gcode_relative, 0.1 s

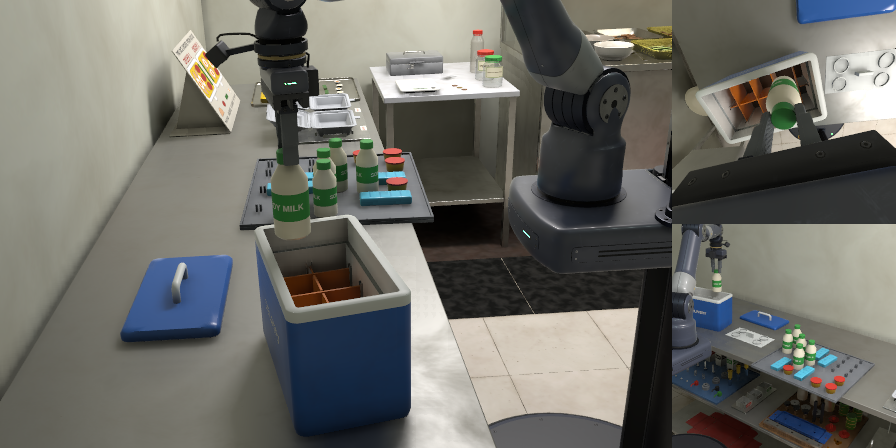R 570 252 326, 0 0 -100, 18 -98 0, 30. Base. Camera 541 1224 629, -3 -92 -39, -100 5 -4

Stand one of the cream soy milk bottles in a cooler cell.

G91 G1 X0.0 Y0.0 Z0.0 A0.0 B0.0 C0.0 S26.2
